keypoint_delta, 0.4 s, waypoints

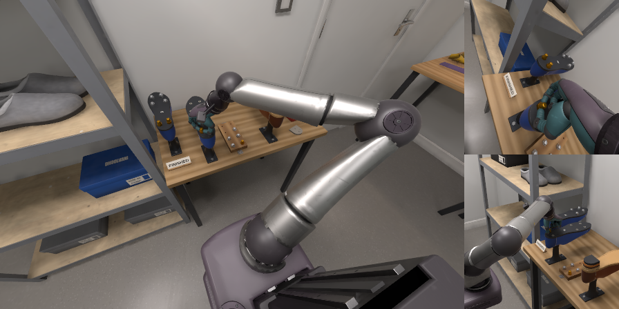R -110 458 458, 1 100 0, -87 1 50, 4, tips 18 33 106, 18 61 108, 7 44 67, -10 40 60, -21 39 55. Base. Camera 627, 0 79 61, 100 0 0

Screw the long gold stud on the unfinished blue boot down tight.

R501501496482501495519500510t500507497i502490495m500500496r500501497l500501498 B500500500
